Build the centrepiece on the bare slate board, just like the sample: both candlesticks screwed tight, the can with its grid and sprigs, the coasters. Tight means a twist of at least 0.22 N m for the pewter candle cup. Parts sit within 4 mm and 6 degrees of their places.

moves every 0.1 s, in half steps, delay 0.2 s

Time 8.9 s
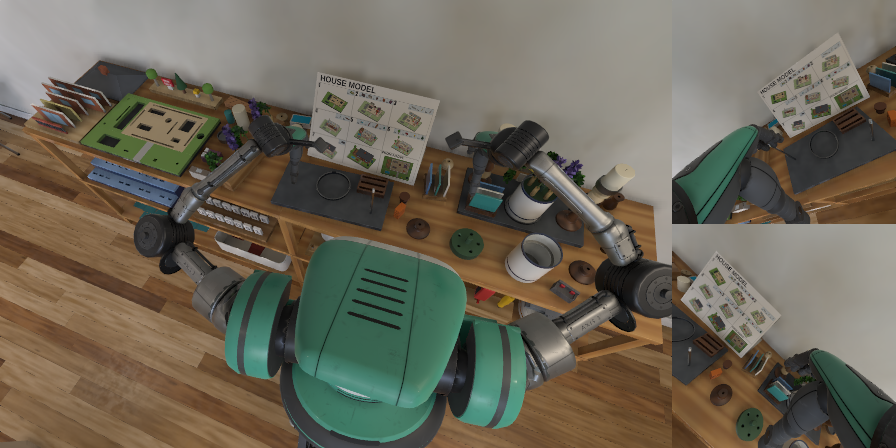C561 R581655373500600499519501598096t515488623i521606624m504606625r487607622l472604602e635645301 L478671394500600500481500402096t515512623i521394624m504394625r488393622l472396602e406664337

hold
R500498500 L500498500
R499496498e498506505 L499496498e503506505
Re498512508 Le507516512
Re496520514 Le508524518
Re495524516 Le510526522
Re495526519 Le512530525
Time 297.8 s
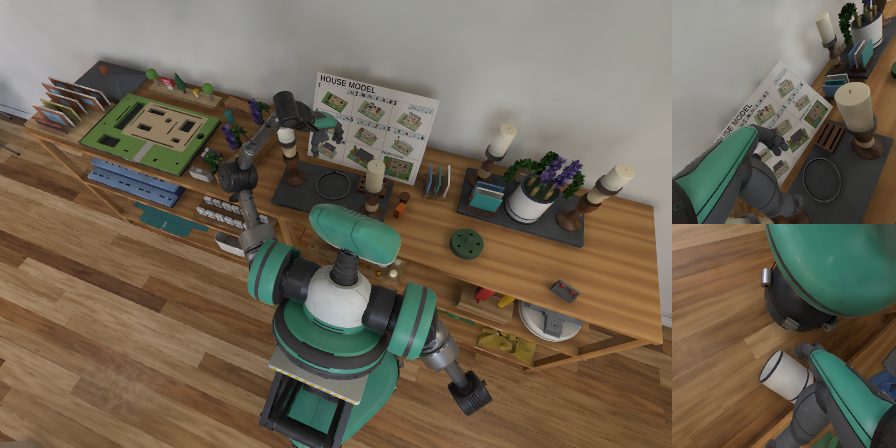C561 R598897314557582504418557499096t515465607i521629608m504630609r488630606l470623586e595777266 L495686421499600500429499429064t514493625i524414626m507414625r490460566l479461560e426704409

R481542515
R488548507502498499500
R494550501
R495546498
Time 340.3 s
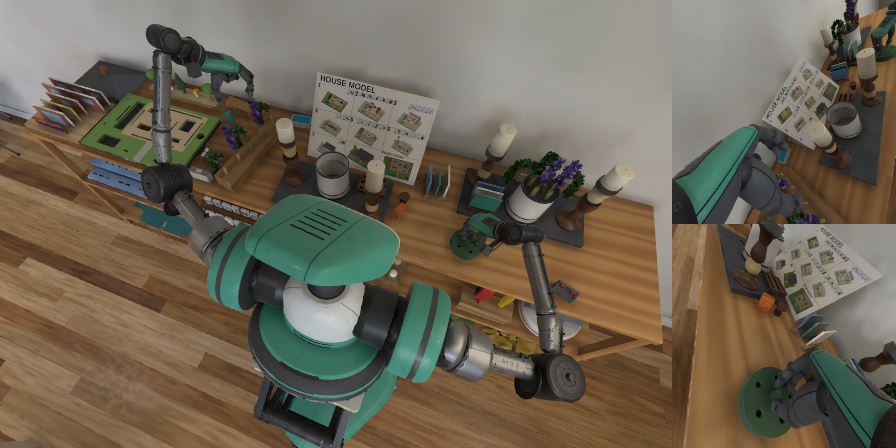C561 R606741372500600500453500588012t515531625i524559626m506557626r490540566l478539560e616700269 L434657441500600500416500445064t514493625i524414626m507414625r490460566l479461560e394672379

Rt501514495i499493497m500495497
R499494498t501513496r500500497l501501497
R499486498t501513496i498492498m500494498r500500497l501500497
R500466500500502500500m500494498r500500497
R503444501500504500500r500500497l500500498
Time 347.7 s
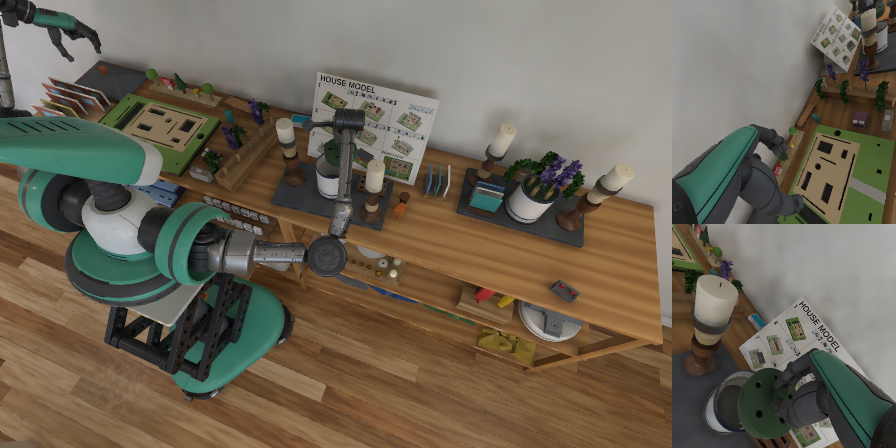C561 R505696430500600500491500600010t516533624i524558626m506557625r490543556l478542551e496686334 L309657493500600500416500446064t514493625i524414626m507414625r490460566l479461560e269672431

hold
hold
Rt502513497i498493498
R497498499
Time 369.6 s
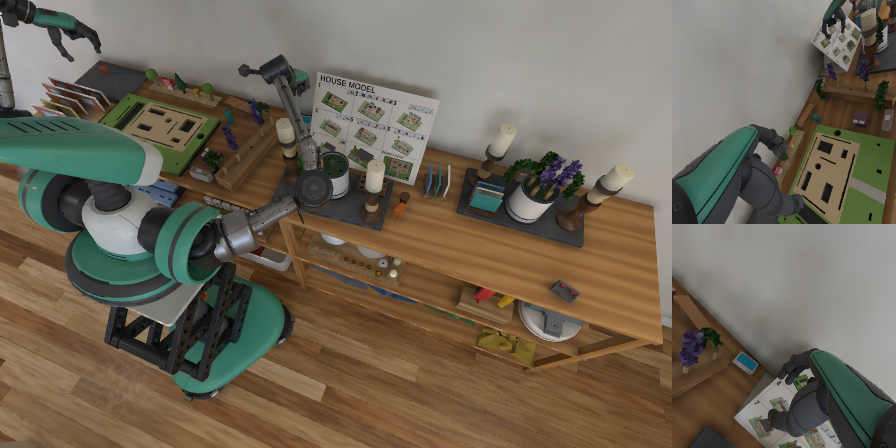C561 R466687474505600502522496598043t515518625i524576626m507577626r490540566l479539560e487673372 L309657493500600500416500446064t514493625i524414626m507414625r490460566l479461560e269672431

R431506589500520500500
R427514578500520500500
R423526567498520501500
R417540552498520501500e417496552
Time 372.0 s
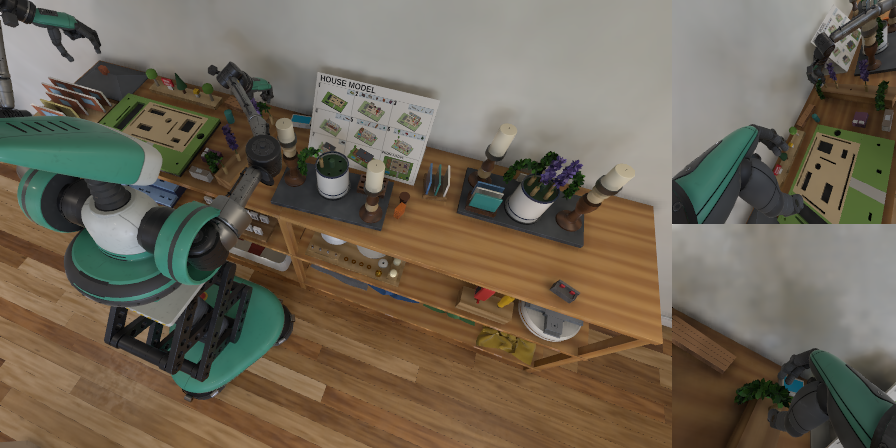C561 R431720504504600498552500586043t515518625i524576626m507577626r490540566l479539560e452679406 L309657493500600500416500446064t514493625i524414626m507414625r490460566l479461560e269672431

hold
Rt501507500i498497500m499497500
Rt500506500i499498500m499498500
R500498500t500506500
Rt500506500i500498501m499498501
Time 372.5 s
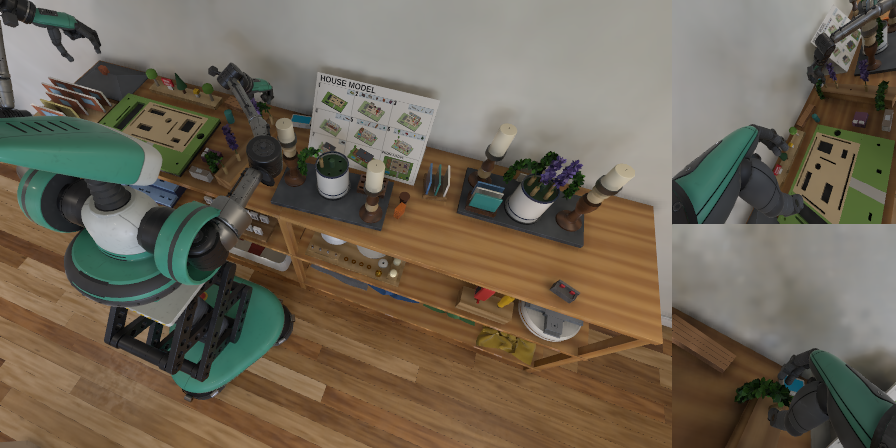C561 R431720504504600498552500586039t516521625i523575626m506575626r490540566l479539560e452680405 L309657493500600500416500446064t514493625i524414626m507414625r490460566l479461560e269672431

Rt500506500
Rt500506500m499498501
Rt500506499i500498500m499497500
Rt501506500m499497500
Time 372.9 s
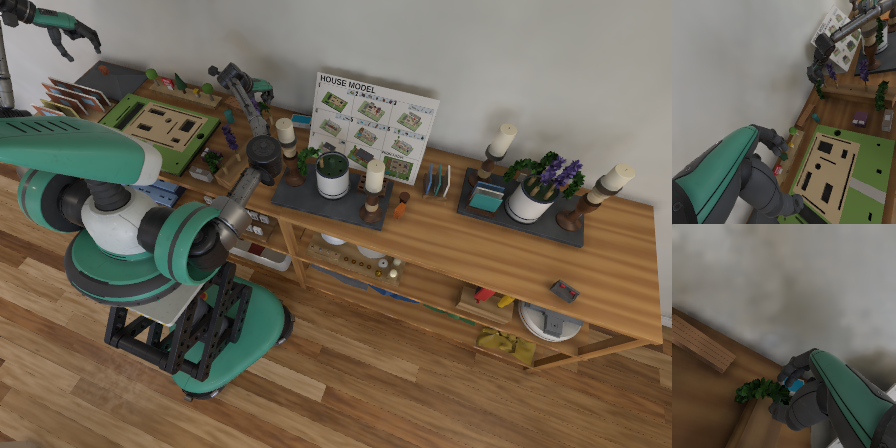C561 R431720504504600498552500586029t516528625i523573627m505573627r490540566l479539560e452679405 L309657493500600500416500446064t514493625i524414626m507414625r490460566l479461560e269672431

Rt501506499i500498500m499497499
Rt501505499i500498500m499497499
Rt501506499m499497500
Rt500506499i500498500
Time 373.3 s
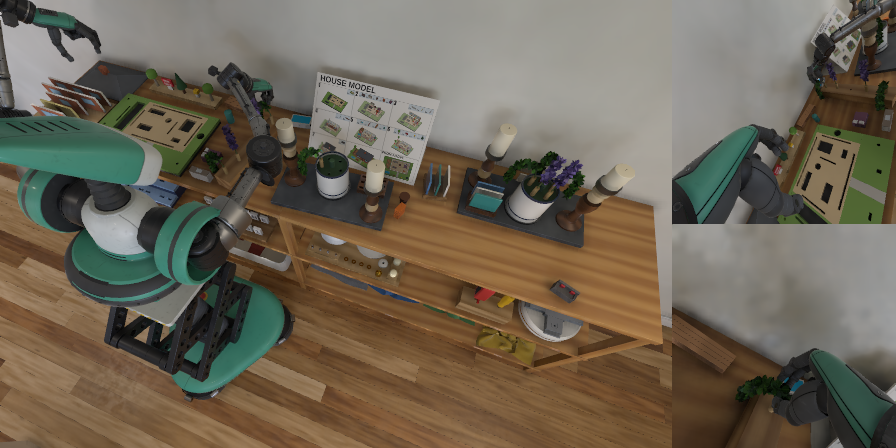C561 R431720504504600498552500586020t516535624i523571627m504570626r490540566l479539560e452679405 L309657493500600500416500446064t514493625i524414626m507414625r490460566l479461560e269672431

R500498500 Lt501498500i500502500m500503500
R500488500t499507498m501497499 L505502497500504500500t501493500i500507500m500505500
R499476498t499508498 L512506493500510500500t500490500i500509500
R499456498 L524510486500520500500t500496500i500504500m500505500
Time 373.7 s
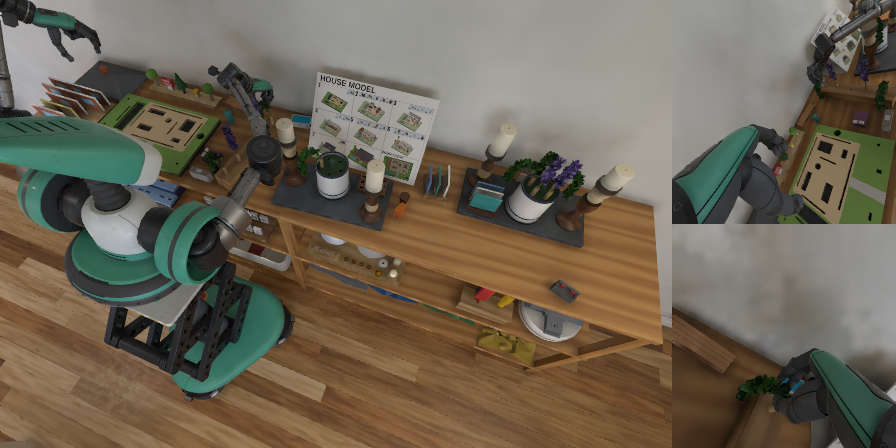C561 R431720504504600498552500586017t516537624i523571627m503569627r490540566l479539560e452679406 L309657492500600500416500446062t515492625i524415626m507416625r490460566l479461560e269672431

R501440497t500508498 L532514480500530500500t500497500i500504500m500505500
R508430493500496500500 L539518476500536500500t500500499i500502500m500501500
R515426487500490500500 L544520475500538500500t500494499i500505499m500502499r500499499l500500499
R535430476500480500500 L545520474500540500500t500497500i500501500m500502500r500499500l501500500
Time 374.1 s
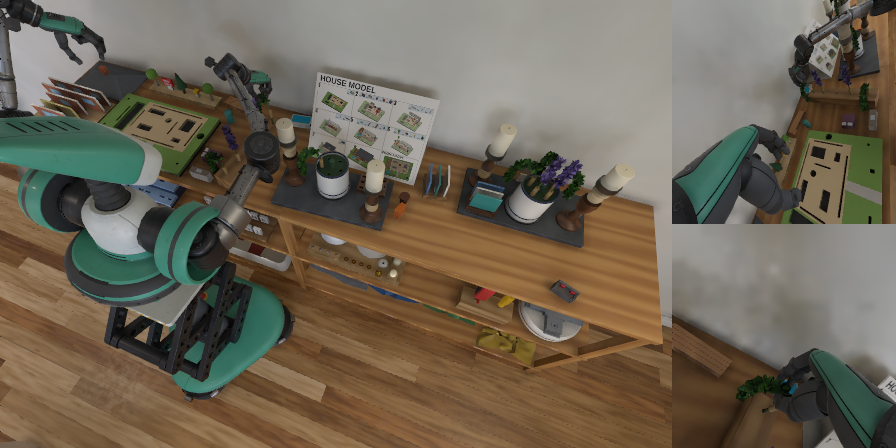C561 R432710504504600498552500586016t516540624i523571627m504569627r490540566l479539560e451676406 L314660489500600500408500460048t515486625i524423626m507422625r490460566l479461560e269673432

R551434464497472499500e560476464 L545520474502540499500t500496500i500502500m500503500l500500499
R564440455497466499500e571480455 L545520474502540499500t500501500i500498500m500501500r500500501l500500501
R568442450500462500500 L544520473500540500500t500501500
R572444448500460500500 L544520473500540500500
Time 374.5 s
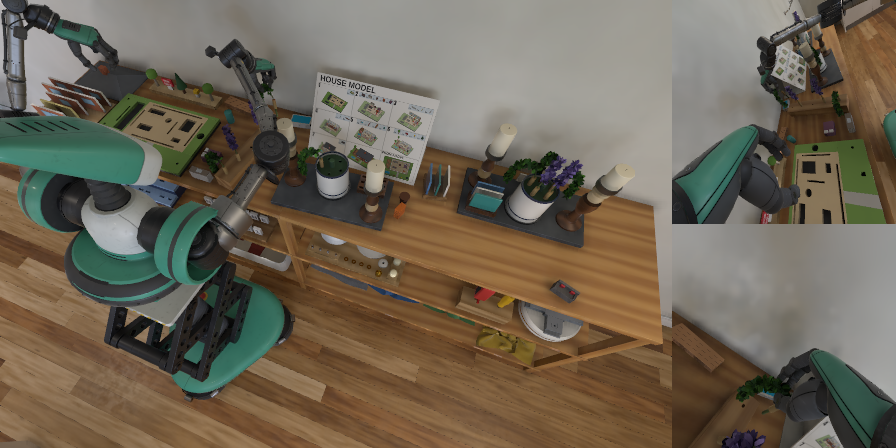C561 R439696498504600498538500593015t516540624i523572627m504569627r490540566l479539560e459671401 L323664484500600501401500488042t515481624i524425626m507424625r490459566l479461559e271675434

R571444446500458500500 L545520474500540500500
R564450443498458501500 L545520474500540500500
R557456438498460501500 L544520475500540500500l500500499e516500512
R543468425498460501500 L544520475500538500500e511492508
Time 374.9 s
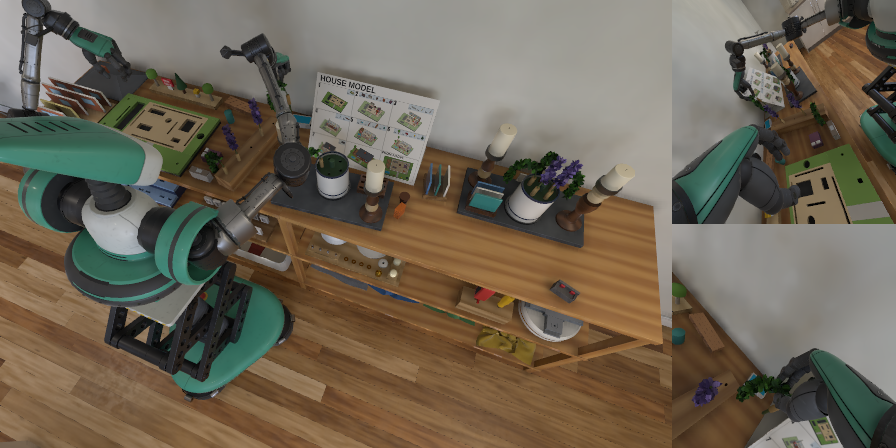C561 R454685487505600500509500600015t516540624i523572627m504569627r490540566l479539560e473669391 L333669479500600501401500517044t515483624i524424625m507424625r490460566l479461560e275678437

R528480415500460500500 L543520474500538500500
R516492411500462500500 L544520473502540499500
R507500415497466499500e538514437 L545520474502540499500e522498515
R502502435497474499500 L544520475500540500500e525492516
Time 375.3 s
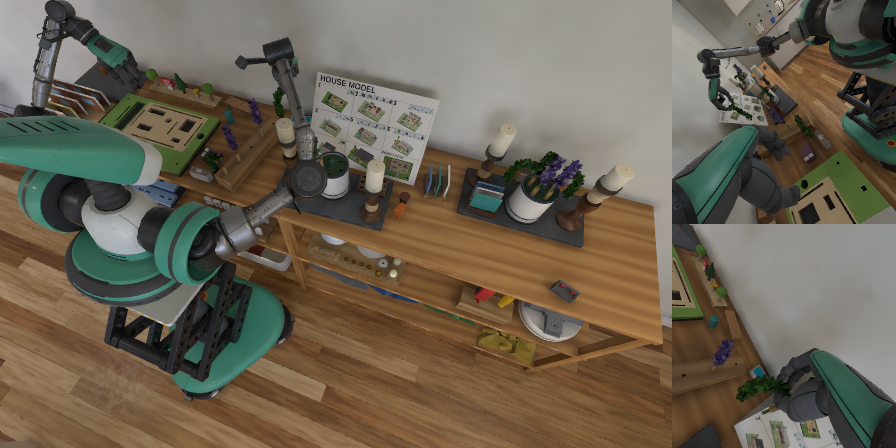C561 R462679471505600502480499598015t516540624i523572627m504569627r490540566l479539560e483671379 L342673473501600502410500544044t515483624i524423625m507424625r490460566l478461559e278677439

R500500459498484501500 L544520475500540500500e527498515
R498500480498492501500 L544522475500540500500e529496516
L544522475500538500500e529496516
L544520475499538498500e535500517
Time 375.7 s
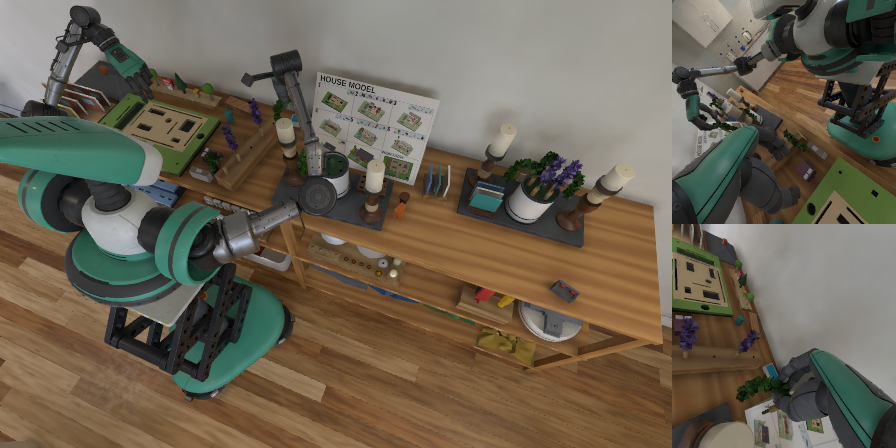C561 R463678459504600502465500594015t516540624i523572627m504569627r490540566l479539560e489673368 L351677468501600502427500568044t515483624i524423625m507424625r490460566l478461559e284677443

L544520475499540498500e534498515
L545520474502540499500e536492514
L544522473502540499500e532488512
L544520473500540500500e536486512
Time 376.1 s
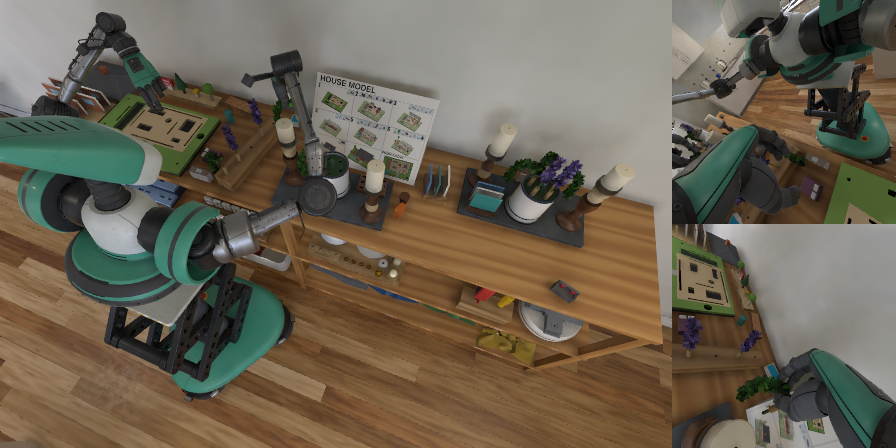C561 R462679459504600501464500593015t516540624i523572627m504569627r490540566l479539560e489673368 L360682463502600501449500586044t515483624i524423625m507424625r490460566l478461559e291676446

L544520475500538500500e542490513
L544520475499538498500e544488512
L544522475499540498500e545488511
L544520475500540500500e546488508
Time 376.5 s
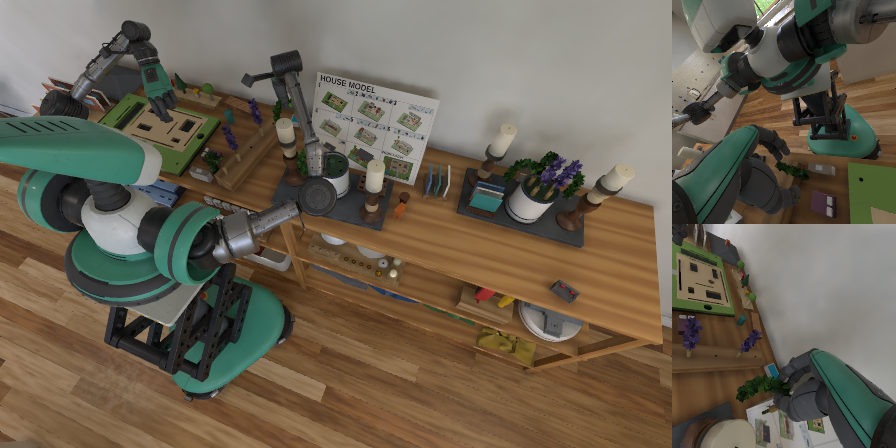C561 R462679459504600501464500593015t516540624i523572627m504569627r490540566l479539560e489673368 L370686458503600501476500597044t515483624i524423625m507424625r490460566l478461559e299674449

L544520475502540499500e548484507
L545520474502540499500e549478505
L545520474500538500500e549474502
L544520475499538498500e550470499
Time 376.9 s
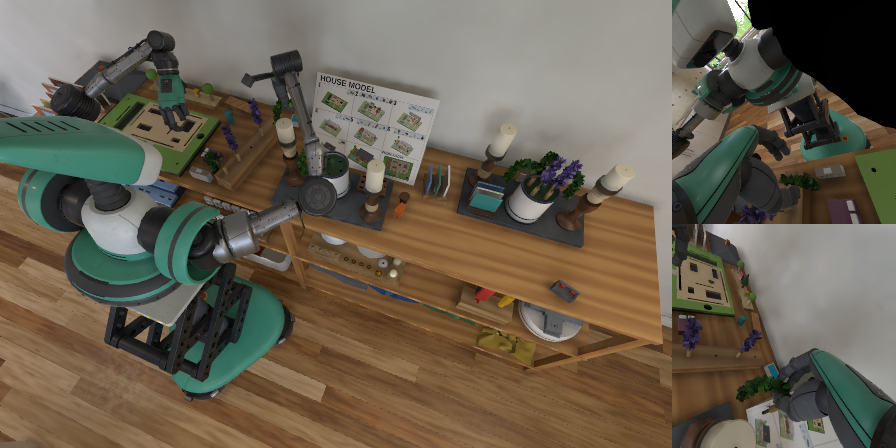C561 R462679459505600501464500593015t516540624i523572627m504569627r490540566l479539560e489673368 L379691452504600500505500600044t515483624i524423625m507424625r490460566l478461559e308671451

L544520475499540498500e551472497
L544522475502538499500e554472495
L542526476502536499500e552480494
L535528480499530498500e541494495
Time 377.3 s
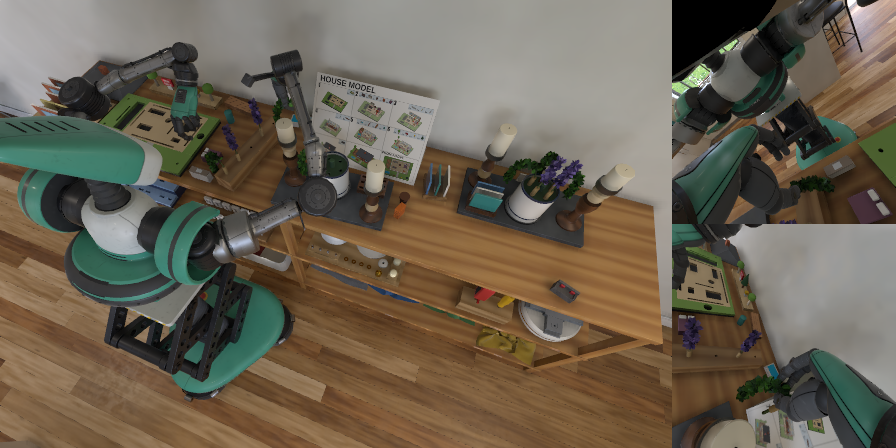C561 R462679459505600501464500593015t516540624i523572627m504569627r490540566l479539560e489673368 L388695447504600498533500594044t515483624i524423625m507424625r490460566l478461559e319665451

L523536485500522500500e531506498
L514534492500514500500
L507526496
L501514497
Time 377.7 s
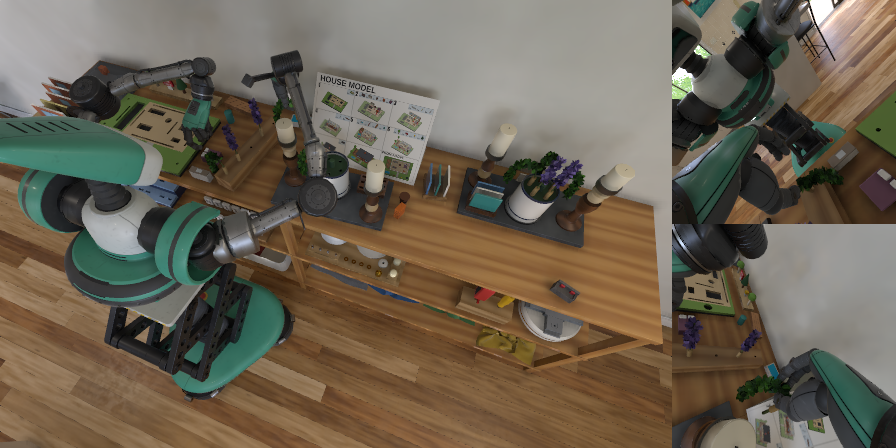C561 R463679459504600501464500593015t516540624i523572627m504569627r490540566l479539560e489673368 L395702443503600498551500586044t515483624i524423625m507424625r490460566l478461559e328664450

hold
hold
hold
L498510501
L498522501
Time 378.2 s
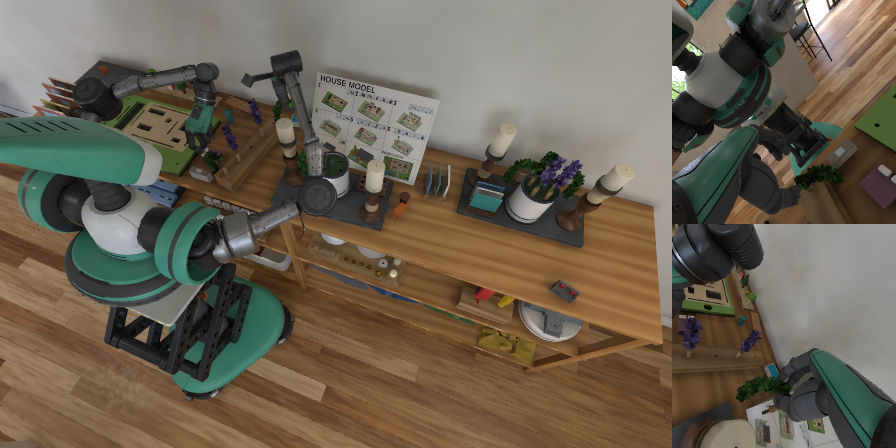C561 R462679459504600501464500593015t516540624i523572627m504569627r490540566l479539560e489673368 L395705443504600497552500585044t515483624i524423625m507424625r490460566l478461559e329665450

L496540500
L496550500502498499500
L498552501e493518504
L500546500e499514503
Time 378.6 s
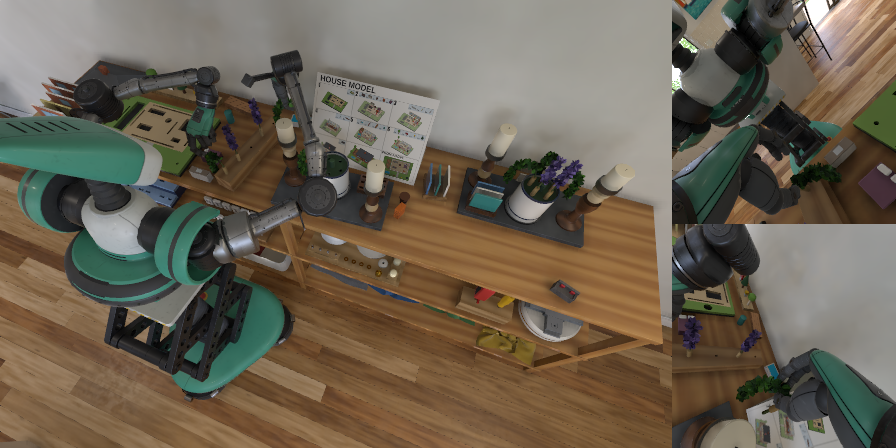C561 R462679459504600501464500593015t516540624i523572627m504569627r490540566l479539560e489673368 L395709443504600497552500585044t515483624i524423625m507424625r490460566l478461559e329668451

L502534499
L501522497
L499510498
hold
